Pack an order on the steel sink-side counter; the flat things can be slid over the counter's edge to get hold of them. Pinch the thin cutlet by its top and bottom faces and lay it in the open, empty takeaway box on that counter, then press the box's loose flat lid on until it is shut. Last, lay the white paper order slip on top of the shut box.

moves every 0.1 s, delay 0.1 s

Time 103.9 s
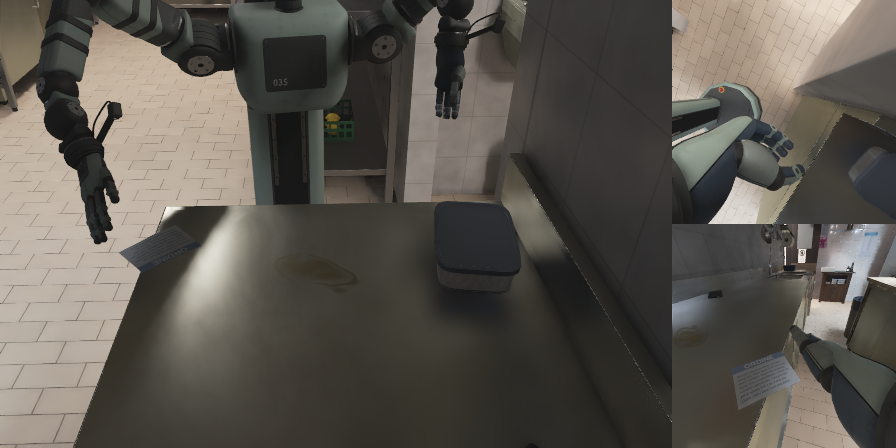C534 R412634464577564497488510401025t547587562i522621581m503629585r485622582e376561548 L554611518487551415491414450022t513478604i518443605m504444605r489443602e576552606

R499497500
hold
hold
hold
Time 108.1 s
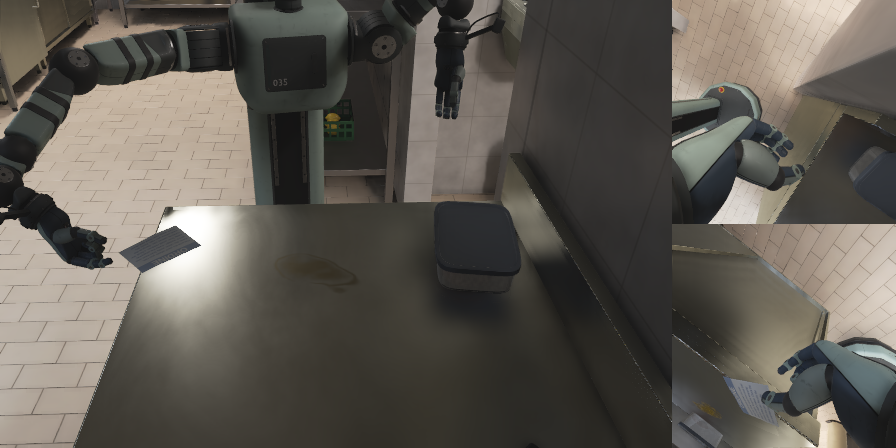C534 R399648453597499476501600501018t513518605i513560605m505537563r492534556e370598535 L554611518487551415491414450022t513478604i518443605m504444605r489443602e576552606

R515497498
R516497498501500501500t500502500i500499500
R516498499t500503500i500497500
R515498499t500507499i500494499m500500498r500500498
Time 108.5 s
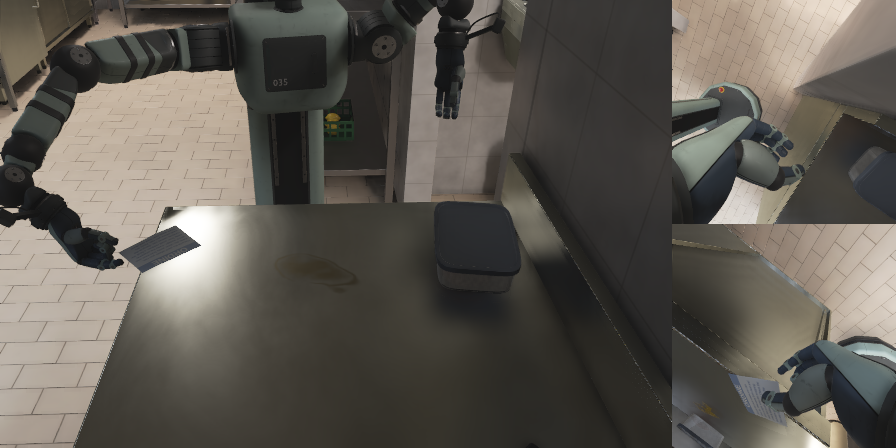C534 R405648452597501477500600502017t513519605i513560605m505537563r492534556e371597534 L554611518487551415491414450022t513478604i518443605m504444605r489443602e576552606

R514499500t500502500i500498500m500501500r500499500
R513499500m500500501r500500501
R510499501m500500501r500500501
Rt500499500
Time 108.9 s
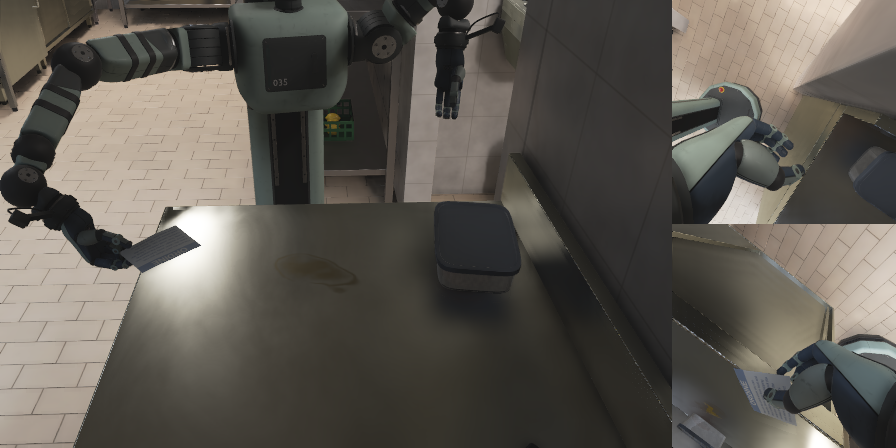C534 R411648451597501477500600502012t513522604i513557605m505537562r492534556e372595533 L554611518487551415491414450022t513478604i518443605m504444605r489443602e576552606

Rt500499500
Rt500501500i500499500
R500499501t500504500i500496500
Rt500505500i500495500
Rt500505500i500495500
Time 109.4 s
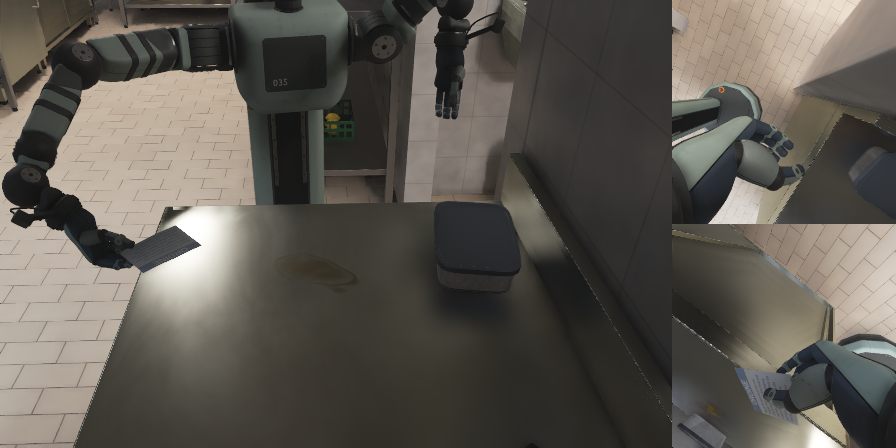C534 R411648451597501476500600502010t513523604i513555606m505537562r492534556e372595533 L554611518487551415491414450022t513478604i518443605m504444605r489443602e576552606

Rt500504500i500494500
Rt500504500i500494500
Rt500504500i501494500
Rt500504500i501494500
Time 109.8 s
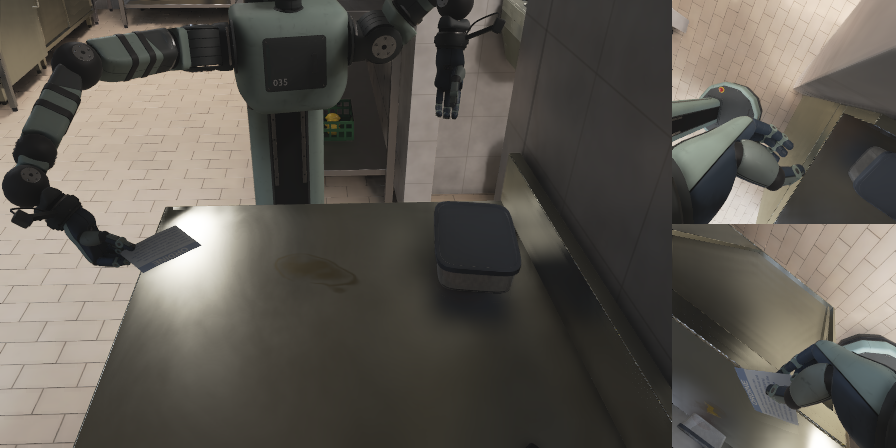C534 R411648451597501476500600502002t513528604i513549606m505537562r492534556e372595533 L554611518487551415491414450022t513478604i518443605m504444605r489443602e576552606

Rt500504500i501494499
Rt500505500
Rt500505500i501496499
R500496501t500505500i501496499
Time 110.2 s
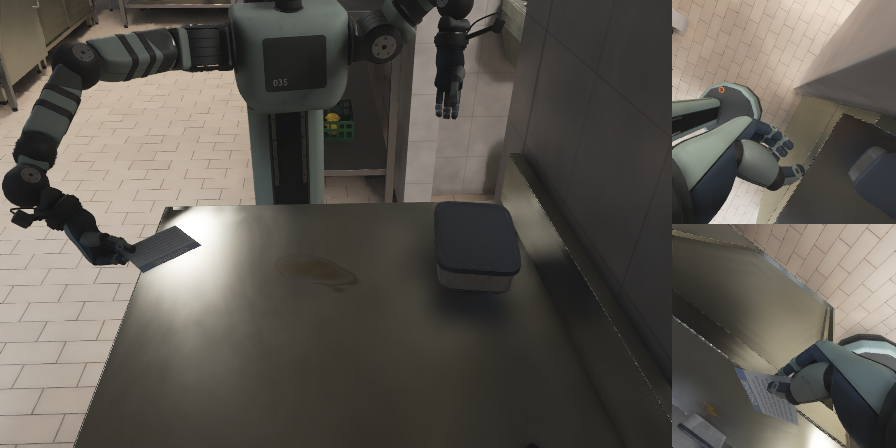C534 R411648451597501476500600502000t513532605i514544605m505537562r492534556e372595533 L554611518487551415491414450022t513478604i518443605m504444605r489443602e576552606

R500492501t500506500
R500485501t500508499i501494498
R501479501t500507498i500494498
R501475501t501511497i501490497m500500497r500500498
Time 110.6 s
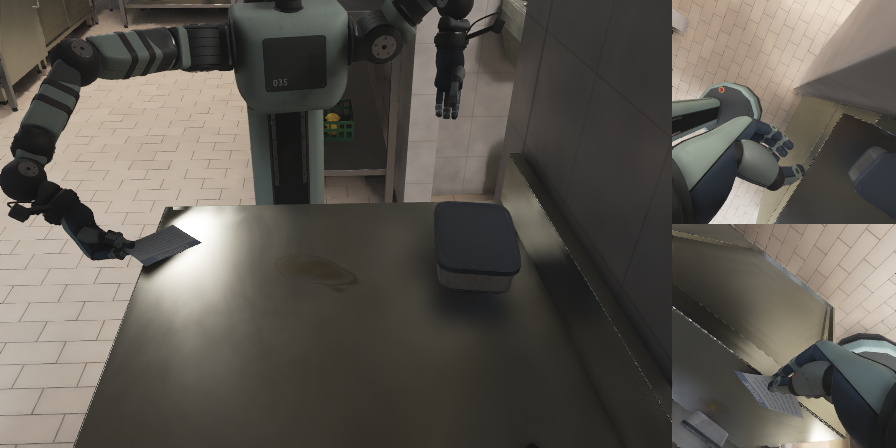C534 R411644451597501476500600502000t512534606i515544606m505537562r492534556e372594533 L554611518487551415491414450022t513478604i518443605m504444605r489443602e576552606

R501474501
R500481501r500500497
R501491501m500500497
Ri501491497r500500498
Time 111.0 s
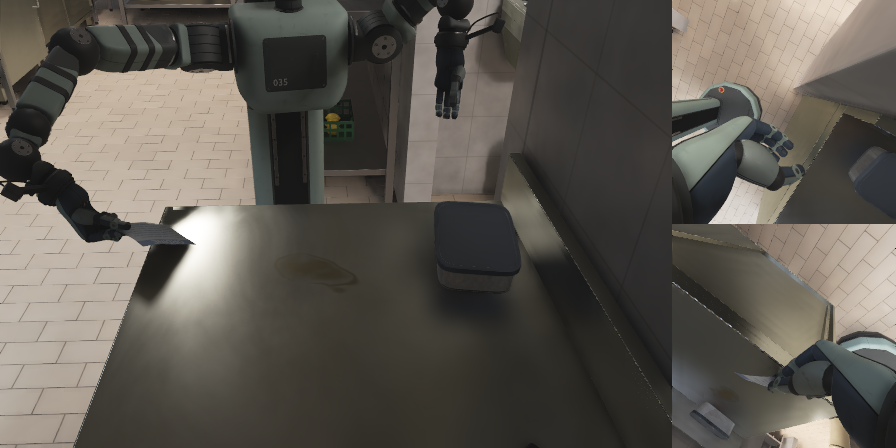C534 R411635451597501476500600502000t512534606i514543605m505537560r492534553e372589534 L554611518487551415491414450022t513478604i518443605m504444605r489443602e576552606

Rm500500497r500500498
R500499502r500500498
Rr500501498
hold
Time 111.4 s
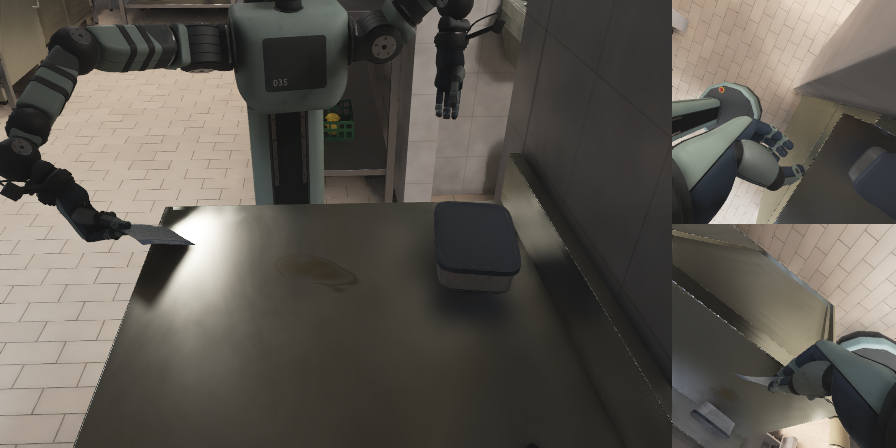C534 R411635451597501476500600502000t512534606i514543605m505537556r492534551e372588534 L554611518487551415491414450022t513478604i518443605m504444605r489443602e576552606

hold
R521491501498500501500
R542482500496501501500
R553478501495501502500
R552480501495501502500
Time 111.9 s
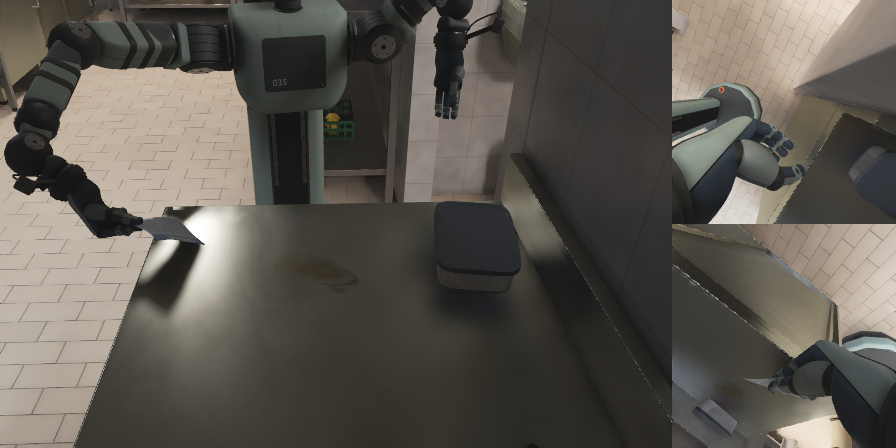C534 R419632450597501476499600500000t512534606i514543606m505537556r492535550e373585535 L554611518487551415491414450022t513478604i518443605m504444605r489443602e576552606

R552481501495501502500
R551483501496502501500
R552484501496502501500
R553486501495501502500
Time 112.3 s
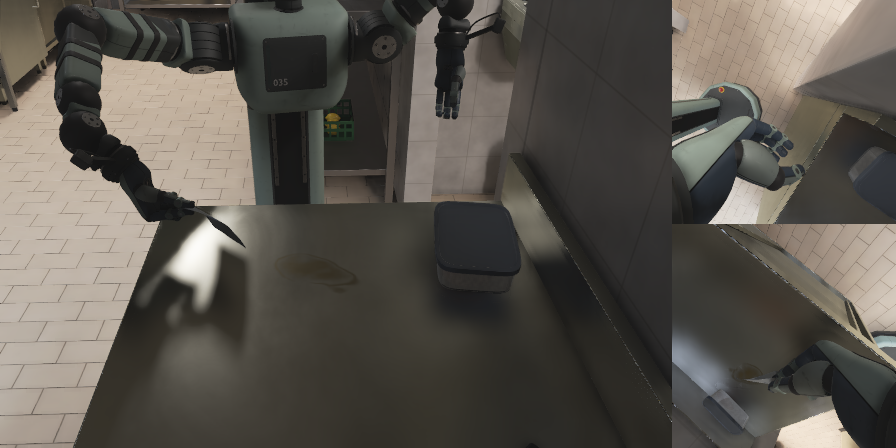C534 R441625450597502474496600493000t512534606i514543605m505537556r492535550e378578534 L554611518487551415491414450022t513478604i518443605m504444605r489443602e576552606

R553487501495501502500e528487490
R553488501495501501500e530488490
R553489501495501501500
R553490501495501502500
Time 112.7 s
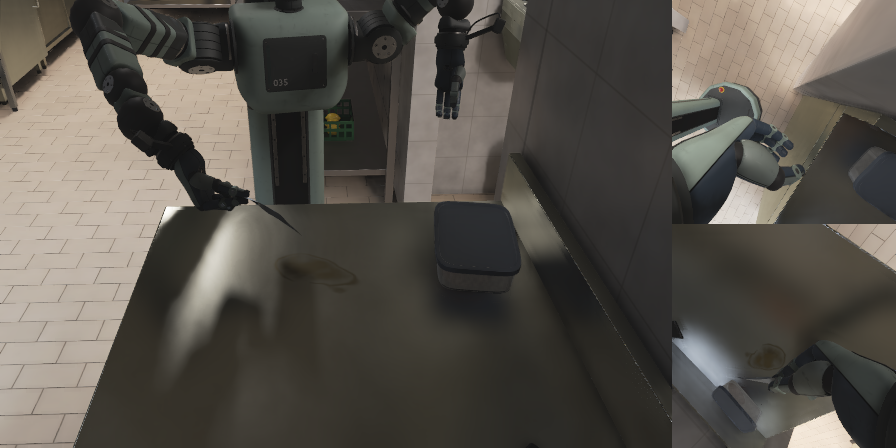C534 R463619449596503472493599486000t512534606i514543605m505537556r492535550e389572530 L554611518487551415491414450022t513478604i518443605m504444605r489443602e576552606

R553490501495502502500
R553491501494502502500
R553491501494502501500
R552492501495501501500
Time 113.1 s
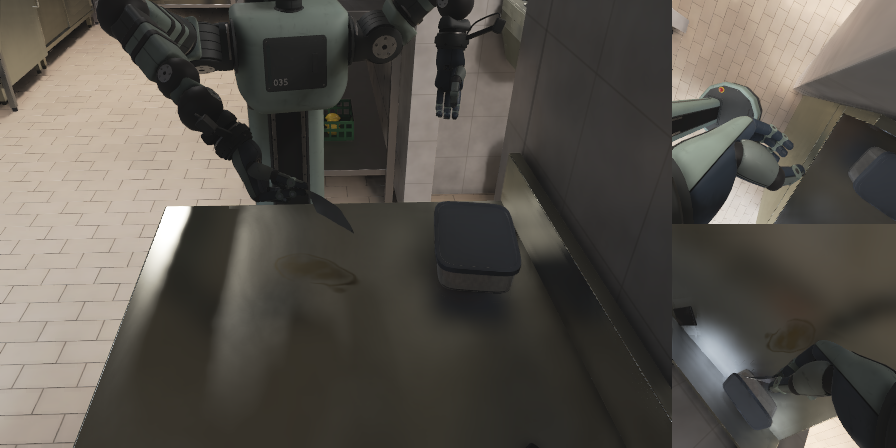C534 R486616449595503470490597479000t512534606i514543605m505537556r492535550e404569526 L554611518487551415491414450022t513478604i518443605m504444605r489443602e576552606

R550493501495501502500
R550495501495501502500
R549496501495502501500
R547497501495502501500
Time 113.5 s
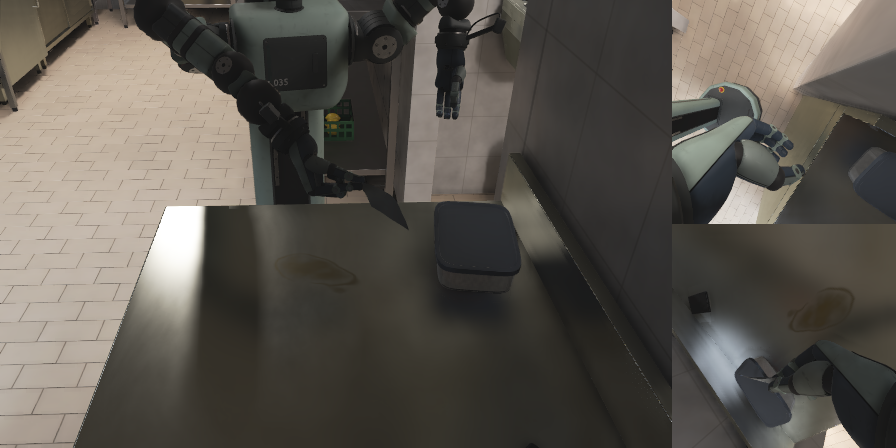C534 R507613448595504469487595472000t512534606i514543605m505537556r492535550e421569524 L554611518487551415491414450022t513478604i518443605m504444605r489443602e576552607

R545499501495502502500
R545500501495501502500
R544501501495501501500
R543502501496501501500
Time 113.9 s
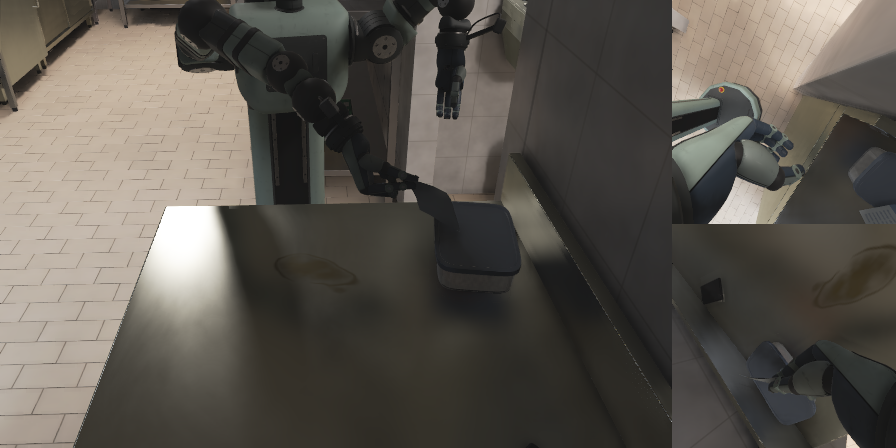C534 R528613448594504466484592465000t512534606i514543605m505537556r492535550e440573525 L554611518487551415491414450022t513478604i518443605m504444605r489443602e576552607

R539504500496502501500
R534505500496501501500
R519509499497501501500
R504513498
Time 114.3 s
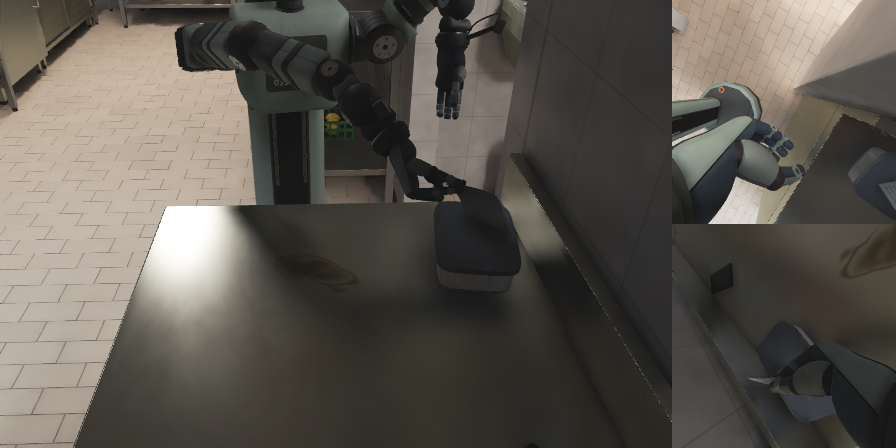C534 R545615447594504465481590461000t511534606i514543605m505537556r492535550e460587530 L554611518487551415491414450022t513478604i518443605m504444605r489443602e576552607

R493517495
R490517495
R492511498
hold
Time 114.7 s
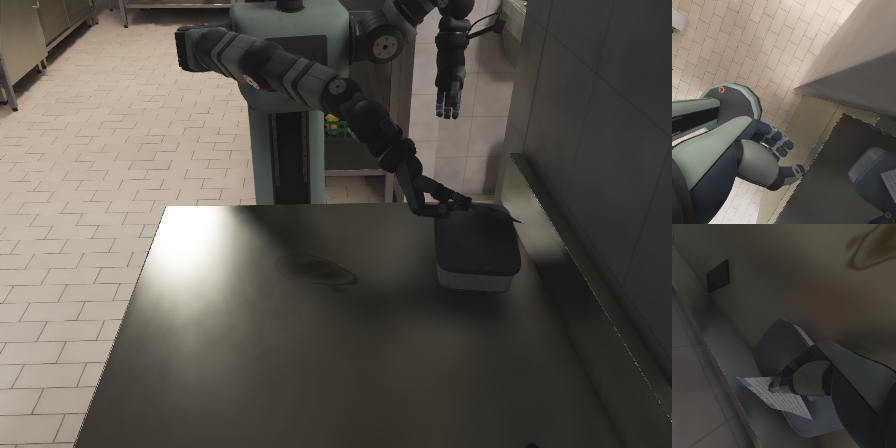C534 R545622445593504464481589460000t511534606i514543605m505537556r492535550e463594530 L554611518487551415491414450022t513478604i518443605m504444605r489443602e576552606

hold
hold
R497499502
hold
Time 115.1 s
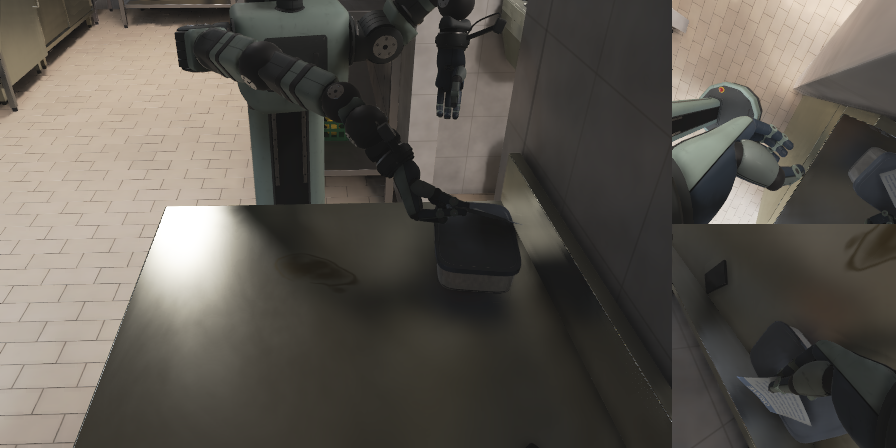C534 R545623445593504464481589460000t511534606i514543605m505537556r492535550e462594529 L554611518487551415491414450022t513478604i518443605m504444605r489443602e576552607

Rt501509497i501493497
R498499502t501502498i500500499m500500502r500500502
Rt501495499i499508500m500500505r500499505
Rt501493499i498512501m500500505
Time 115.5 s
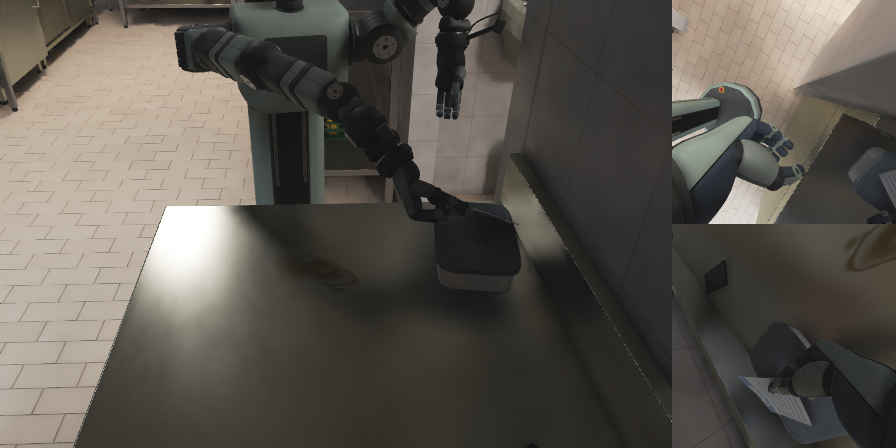C534 R545623445593504464481589460000t511533606i514542605m505537557r492535550e462594529 L554611518487551415491414450022t513478604i518443605m504444605r489443602e576552607

Rt502493498i499512499m500500504r500499504
Rt501495499i499507499
Ri500502500
hold
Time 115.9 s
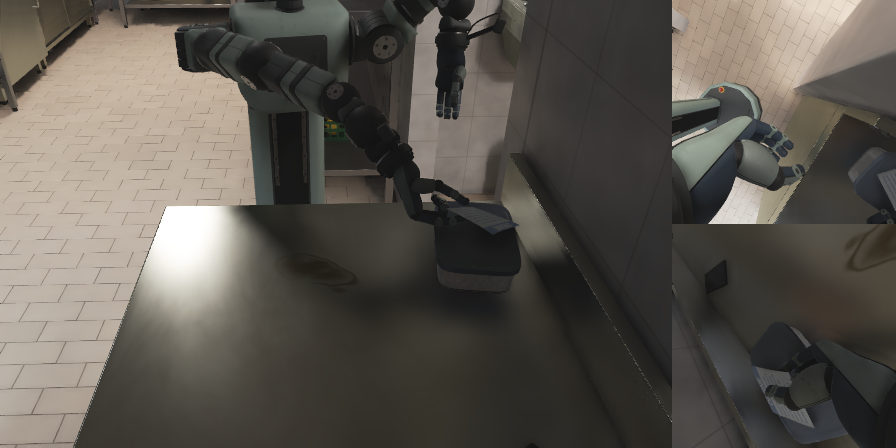C534 R545623445593504464481589460006t513526604i513553605m505537562r492534555e462594529 L554611518487551415491414450022t513478604i518443605m504444605r489443602e576552606

hold
hold
R493497500
R486492498
R481490496
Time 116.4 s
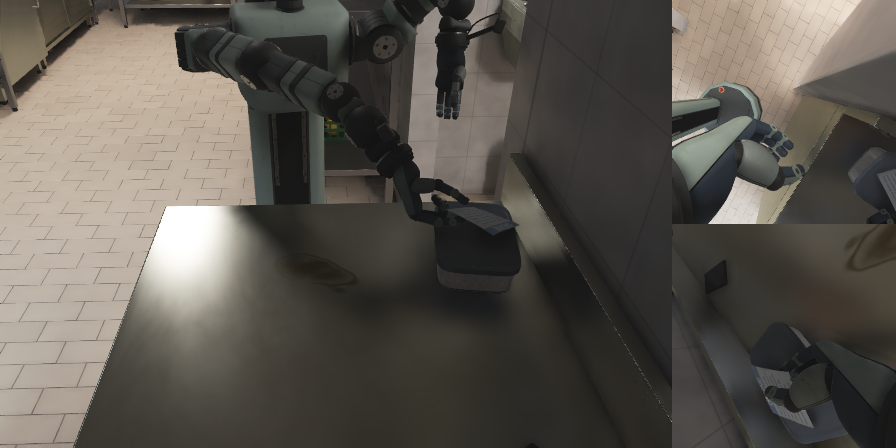C534 R545623444593504464481589460007t513525604i513553606m505537562r492533556e461593529 L554611518487551415491414450022t513478604i518443605m504444605r489443602e576552606

R479493496
R480497496
R481498495
R485499496
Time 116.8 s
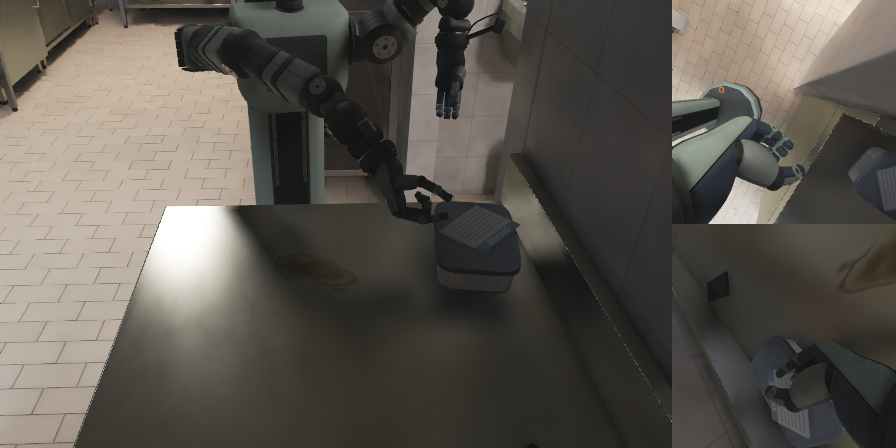C534 R537620442593504464481589460007t513525604i513553606m505537562r492533556e453587526 L554611518487551415491414450022t513478604i518443605m504444605r489443602e576552607

hold
hold
hold
hold
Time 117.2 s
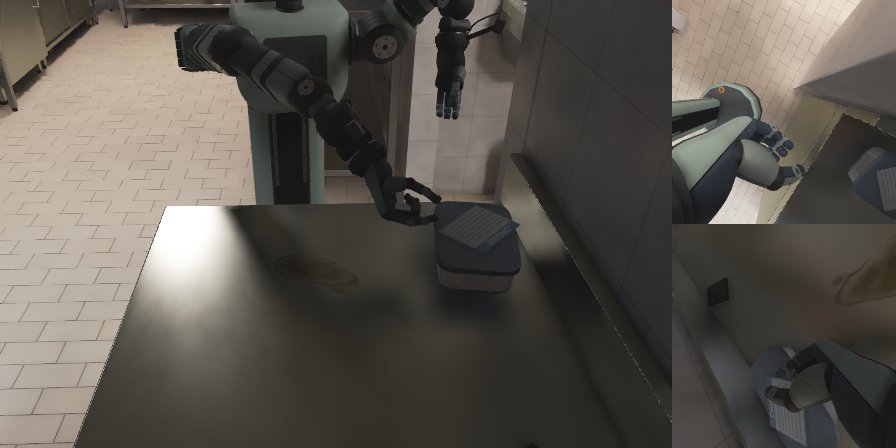C534 R533620441593504464481589460007t513525604i513553606m505537562r492533556e450585525 L554611518487551415491414450022t513478604i518443605m504444605r489443602e576552607

hold
hold
R496499502
hold
hold
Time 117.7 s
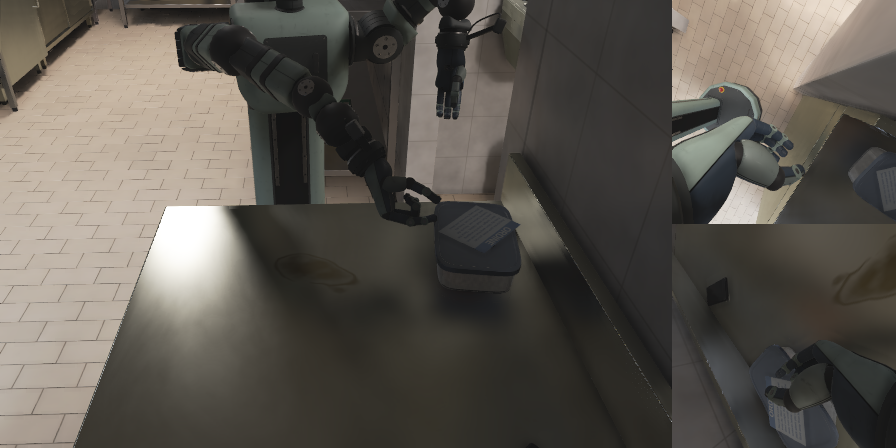C534 R533620441593504464481589460007t513525604i513553606m505537562r492533556e450585525 L554611518487551415491414450022t513478604i518443605m504444605r489443602e576552607

hold
R491492511t500498501i500502500e488481502
R482485521t500494501i500506500e475463503
R476479527t500491500i500509500
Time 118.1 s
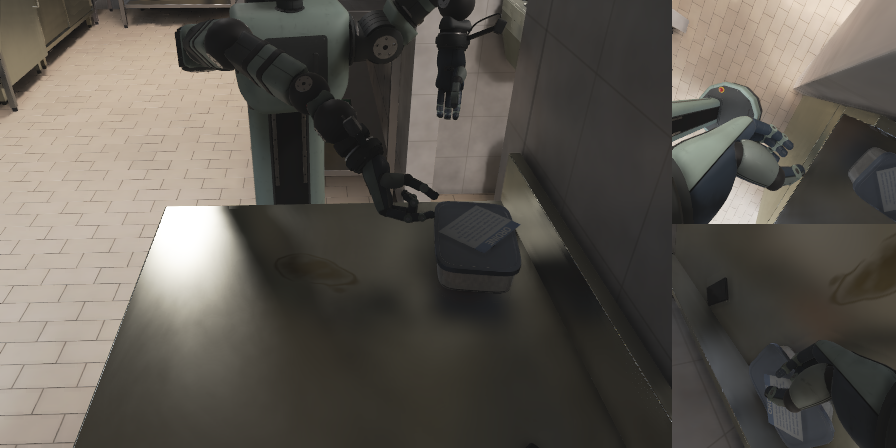C534 R531618443593504464481589460008t513524604i513554606m505537562r492533556e448582525 L555612518487551415491414450022t513478604i518443605m504444605r489443602e576552607

R478480529t500489500i500511500
R479481528t500488500i500511500
R479482526t500491500i500509500
R479482526t500494500
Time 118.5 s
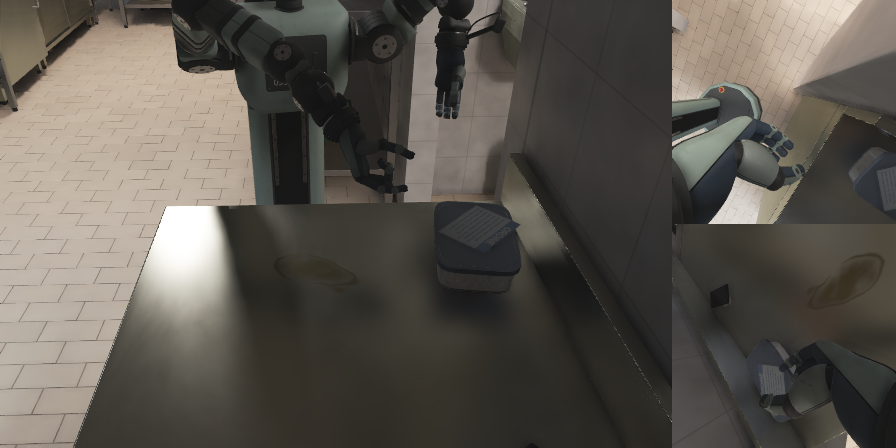C534 R522610455593504464481589459027t513512605i513567606m505537562r492533556e435565528 L554611518487551415491414450022t513478604i518443605m504444605r489443602e576552607

R480483525
R487488516
R494495506
hold
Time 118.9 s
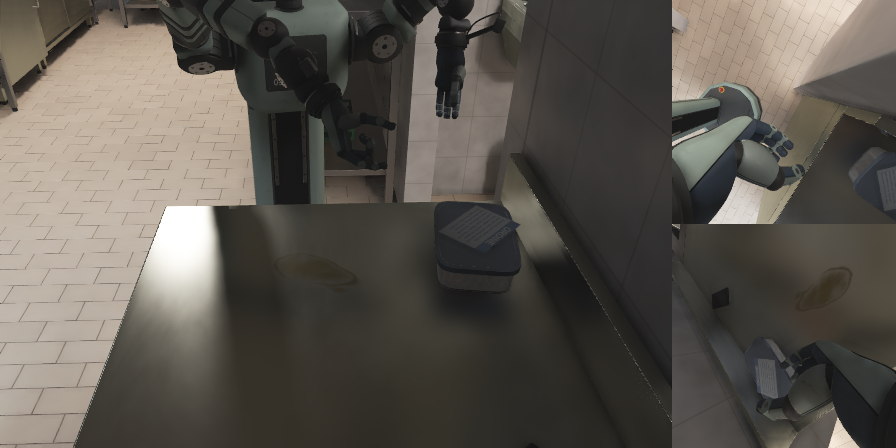C534 R516604463593504464481589459033t513508605i513571606m505537562r492533556e426556533 L554611518487551415491414450022t513478604i518443605m504444605r489443602e576552606

hold
hold
hold
hold
